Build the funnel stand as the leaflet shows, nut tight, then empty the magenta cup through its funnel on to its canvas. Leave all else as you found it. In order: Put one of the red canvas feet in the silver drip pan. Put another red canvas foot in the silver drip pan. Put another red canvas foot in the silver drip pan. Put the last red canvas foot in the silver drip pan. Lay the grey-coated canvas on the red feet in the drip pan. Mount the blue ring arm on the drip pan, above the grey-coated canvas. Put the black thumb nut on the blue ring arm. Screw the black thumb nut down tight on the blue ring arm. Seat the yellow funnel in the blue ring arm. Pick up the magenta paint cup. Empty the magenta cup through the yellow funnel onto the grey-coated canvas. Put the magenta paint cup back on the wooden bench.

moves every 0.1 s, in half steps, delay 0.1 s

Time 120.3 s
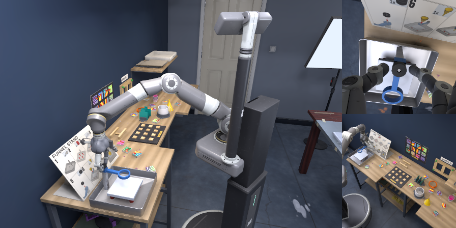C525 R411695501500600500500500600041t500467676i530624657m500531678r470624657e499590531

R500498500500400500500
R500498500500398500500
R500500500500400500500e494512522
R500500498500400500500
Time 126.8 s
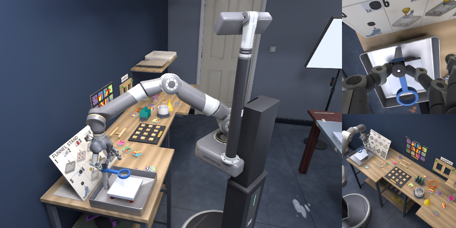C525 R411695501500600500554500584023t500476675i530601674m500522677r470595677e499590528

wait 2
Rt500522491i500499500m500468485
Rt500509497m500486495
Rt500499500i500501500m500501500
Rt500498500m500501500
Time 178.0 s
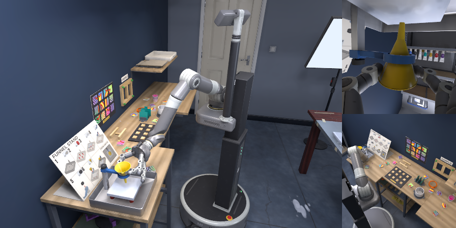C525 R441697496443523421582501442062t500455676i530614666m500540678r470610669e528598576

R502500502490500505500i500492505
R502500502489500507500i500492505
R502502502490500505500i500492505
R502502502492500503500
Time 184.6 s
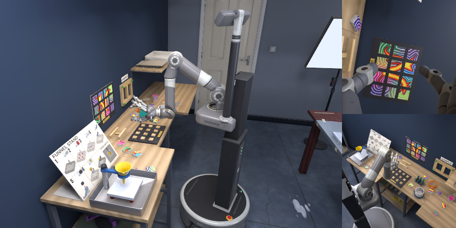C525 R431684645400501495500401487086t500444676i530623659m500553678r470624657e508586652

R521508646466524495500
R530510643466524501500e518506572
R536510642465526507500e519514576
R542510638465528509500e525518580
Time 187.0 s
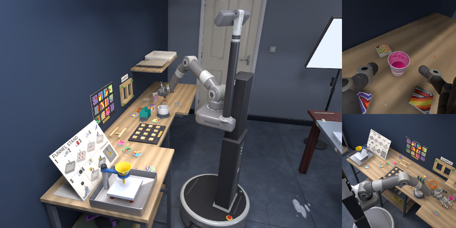C525 R468714820455549575585499552086t500444676i530622659m500553678r470624657e540605716

hold
hold
hold
hold
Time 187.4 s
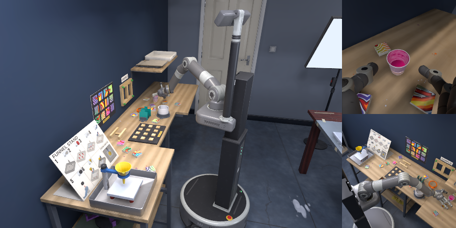C525 R467715821456550575586500551086t500444676i530622659m500553678r470624657e539608717

hold
hold
R498500498
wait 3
R498504504t500505500i500502498m500495500
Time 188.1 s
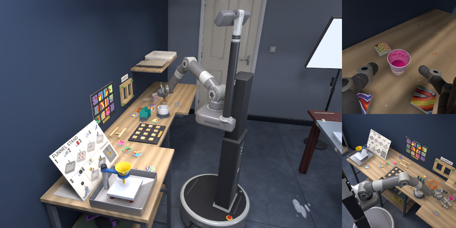C525 R467715821456550575586500551086t500444676i530622659m500553678r470624657e538608717

R493512509
R490520517t500505500
R488528523t500502500m500497500
R484530527t500508499i500501499m500488498r500498502
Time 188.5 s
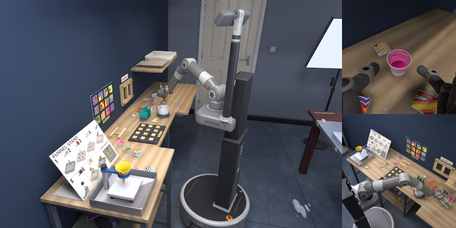C525 R466718823456550575586500551078t500448676i530621660m500549679r470624657e537611718

R482530526t500503500i500503497m500496499r500500499
R484524525t500501500i500505496m500503500
R488516519m500506501r500503497
R493508513i500503497r500503497
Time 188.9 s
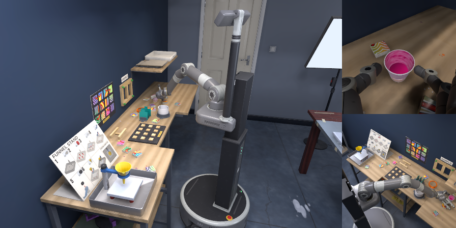C525 R462724829456550574586500551069t500452676i530621660m500543678r470621660e535622720

R495504510t500499500r500503497
Rr500503497
R500502500r500503497
Rr500503497
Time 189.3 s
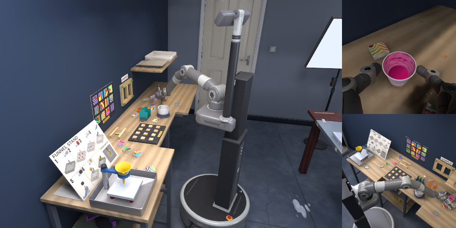C525 R461726831456550574586500551073t500451676i530624657m500547678r470619662e534625720

hold
Rt500504500m500496500r500506495
Rt500505500m500495500
Rt500505500m500495500
Rt500505500m500495500r500503497
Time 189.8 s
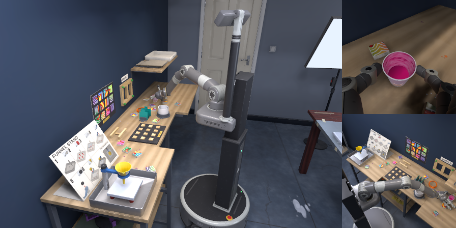C525 R461726831456550575586500551067t500454676i530624657m500543678r470623659e534625720

Rt500505500m500495500
Rt500505500m500495500
Rt500505500m500494500
Rt500505500m500494500
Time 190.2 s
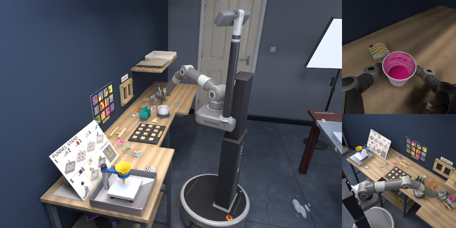C525 R461726831456550575586500551056t500459676i530624657m500538678r470622660e534625720

Rt500501500m500499500
Rt500503500i500499501m500495499r500502498
Rt500505499i500493506m500491498r500499501
Rt500506499m500490498r500494505
Rt500507499i500492506m500490498r500492506
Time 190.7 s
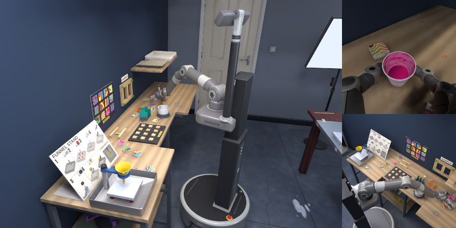C525 R461726831456550575586500551052t500461676i530623659m500536678r470620661e534625720

Ri500492506r500491507
Ri500492506r500493505
Ri500492505r500494504
Ri500492505r500497502
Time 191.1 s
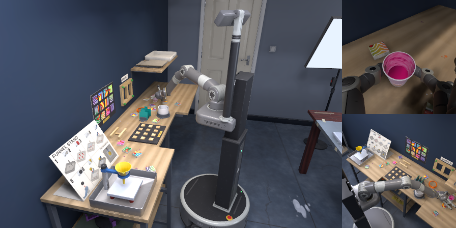C525 R461726831456550575586500551050t500462676i530613667m500535678r470611668e534625720

Ri500492505r500496502
Ri500492505r500496502
Ri500492504r500496502
R500498500i500495502r500495503
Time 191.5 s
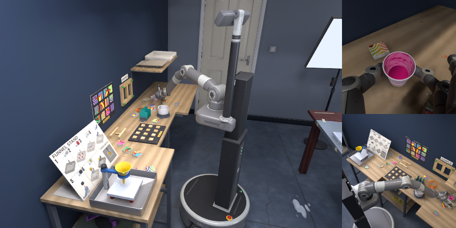C525 R461726831456550575586500551050t500462676i530603673m500535678r470605671e534625720

R500492500i500497501r500495503
R500480498i500497501
R501462494500498500500
R499444486500496500500
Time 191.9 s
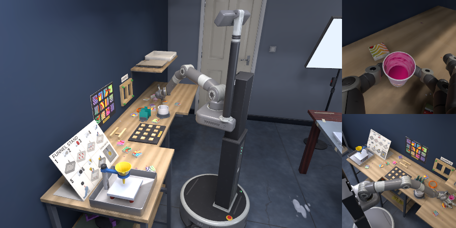C525 R461724831456550575586500551050t500462676i530597675m500535678r470600674e535623720

R498428474500492500500
R498424456498488500500e529418487
R497430438498484500500
R493440419500482500500
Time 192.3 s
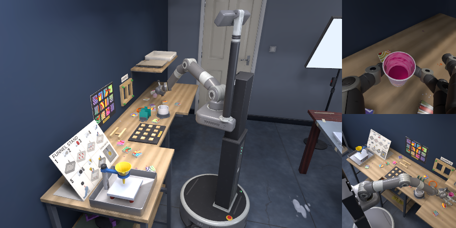C525 R461709825451550572583500556050t500462676i530595676m500535678r470600675e539608718

R492454407500482500500
R489466397498482500500
R489476395498482500500
R489482393500482500500
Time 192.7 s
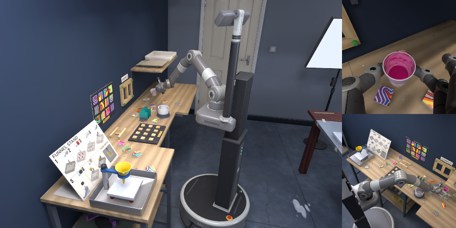C525 R459699804443550565575500566050t500462676i530595676m500535678r470600675e547592713

R491488391500482500500
R491492391498482500500e512462475
R490492391498482500500
R490492391500482502500
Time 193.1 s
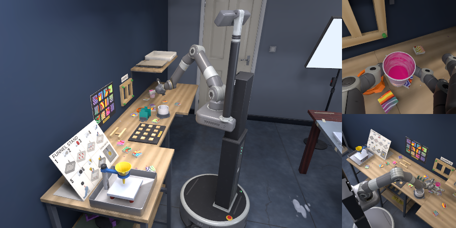C525 R457695780435550557565499576050t500462676i530595676m500535678r470600675e551582707

R490492391500482502500
R490492391498482500500
R490492391498482500500
R491492391500482500500
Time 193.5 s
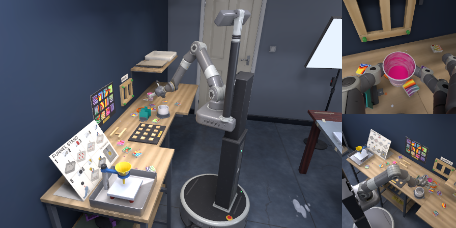C525 R455693756427550548555500584050t500462676i530595676m500535678r470600675e553575701

R489490393500482500500
R489492393498482500500
R490492391498482500500e493480467
R489490393500482500500
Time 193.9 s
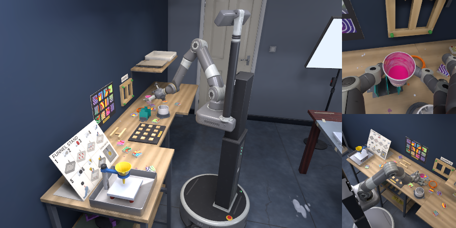C525 R453691731422550537543500590050t500462676i530595676m500535678r470600675e553570695

R490490391500482500500
R489492395500484500500
R490494407500484500500
R491492421500486500500
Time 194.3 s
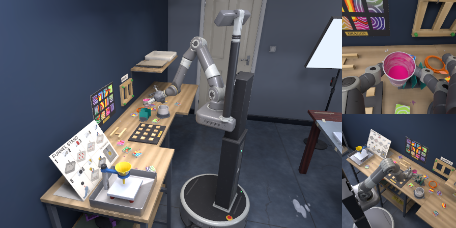C525 R451689707418550527531500595050t500462676i530595676m500535678r470600675e551566687

R493494445498490500500
R495496463
R497500484500496500500
R498500496
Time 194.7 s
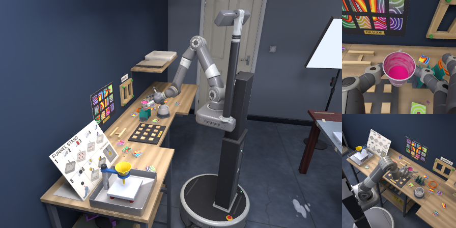C525 R449688693416550521524500597050t500462676i530595676m500535678r470600675e550564683

hold
hold
hold
hold
hold
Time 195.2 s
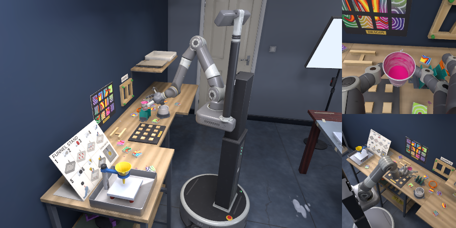C525 R449688692416550520523500597050t500462676i530595676m500535678r470600675e549564683

R502500500
hold
hold
hold
R497498490500498500500
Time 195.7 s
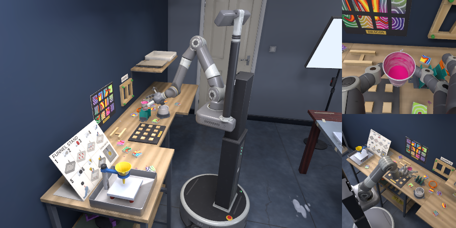C525 R449688692416550520523500597050t500462676i530595676m500535678r470600675e550564683

R490496473500496500500
R484494450500492500500
R478494432500488500500
R473492415500486500500
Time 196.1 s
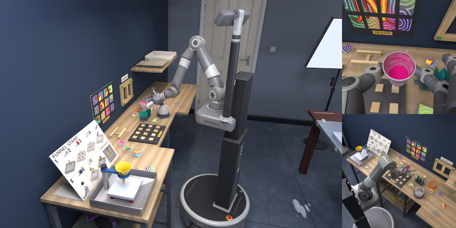C525 R446687684415550516518500598050t500462676i530595676m500535678r470600675e548564682

R472492403500484500500
R477490396500484500500
R481490396500484500500
R485492396498484500500
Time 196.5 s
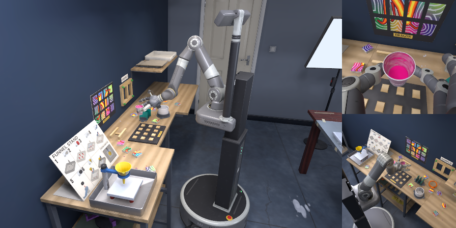C525 R441685662414550506507499600050t500462676i530595676m500535678r470600675e544563676

R489492397498484500500
R493492395500482500500
R497490393500482500500
R503490394500484500500
